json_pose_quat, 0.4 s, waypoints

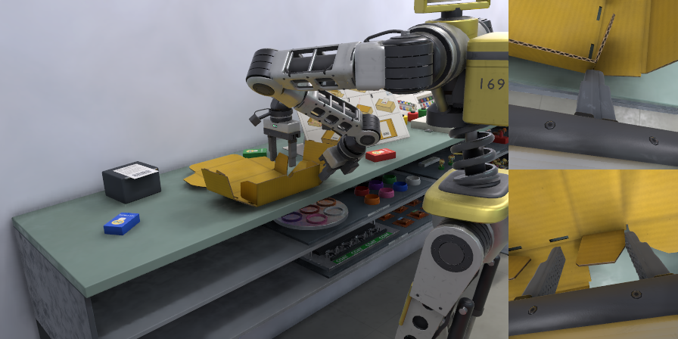R 518 -52 51, 1 0 -100, 97 -25 1, 74. L 355 -9 40, 68 -18 -71, -25 -97 0, 0. Base. Camera -286 1100 487, 59 -74 -31, -80 -60 -7
{"right": {"position": [0.518, -0.052, 0.051], "rotation": [0.005, 0.792, 0.611, 0.005], "gripper": 0.074}, "left": {"position": [0.355, -0.009, 0.040], "rotation": [0.048, 0.918, -0.118, 0.376], "gripper": 0.000}, "base": [0.000, 0.000, 0.000]}

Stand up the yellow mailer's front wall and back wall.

{"right": {"position": [0.512, -0.050, 0.053], "rotation": [0.000, 0.791, 0.612, 0.001], "gripper": 0.072}, "left": {"position": [0.360, -0.010, 0.041], "rotation": [0.049, 0.916, -0.118, 0.380], "gripper": 0.001}}
